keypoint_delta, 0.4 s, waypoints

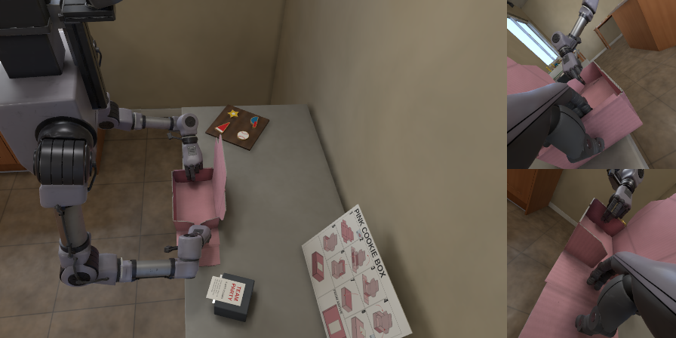R -108 1234 660, 8 100 1, 4 -2 100, 52, tips 15 14 124, 24 80 126, 5 80 125, -11 40 66, -27 38 60. L -164 1207 969, 9 98 -20, -17 21 96, 21, tips 16 -25 124, 22 -61 124, 5 -61 123, -12 -44 57, -28 -40 53. Base. Camera 1252, 6 76 65, 100 -8 0

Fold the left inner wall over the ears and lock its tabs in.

R497511498500500498500499507t499500501i500502500m500501500r500500500l500500501 L502518506483505514491498481t499505500i501489502m500489503r501504513l501502506 B500500500
